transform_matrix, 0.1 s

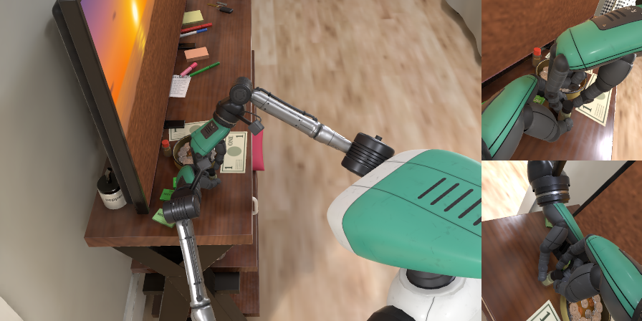R 715 10 54, 0 1 -100, 27 96 1, 8, tips 11 31 124, 19 63 125, 7 45 69, -10 42 62, -21 41 56. L 714 12 23, -2 -75 -66, -100 4 0, 15, tips 16 -31 124, 24 -61 125, 6 -62 125, -10 -43 56, -22 -41 51. Camera 83 458 916, 51 -44 -74, -70 -72 -5
right matrix: -0.963 0.270 -0.001 0.715 0.270 0.963 0.009 0.010 0.004 0.008 -1.000 0.054; gripper: 0.008; thumb: 0.011 0.031 0.124; index: 0.019 0.063 0.125; middle: 0.007 0.045 0.069; ring: -0.010 0.042 0.062; little: -0.021 0.041 0.056
left matrix: -0.027 -0.999 -0.023 0.714 -0.658 0.035 -0.752 0.012 0.752 -0.005 -0.659 0.023; gripper: 0.015; thumb: 0.016 -0.031 0.124; index: 0.024 -0.061 0.125; middle: 0.006 -0.062 0.125; ring: -0.010 -0.043 0.056; little: -0.022 -0.041 0.051

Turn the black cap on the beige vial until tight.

right matrix: -0.963 0.271 -0.001 0.715 0.271 0.963 0.009 0.010 0.003 0.009 -1.000 0.054; gripper: 0.009; thumb: 0.006 0.031 0.124; index: 0.025 0.063 0.125; little: -0.022 0.041 0.055
left matrix: -0.025 -0.999 -0.025 0.714 -0.658 0.035 -0.752 0.012 0.753 -0.003 -0.659 0.023; gripper: 0.000; thumb: 0.021 -0.059 0.113; index: 0.021 -0.045 0.120; middle: 0.006 -0.050 0.120; ring: -0.011 -0.043 0.056; little: -0.021 -0.041 0.052
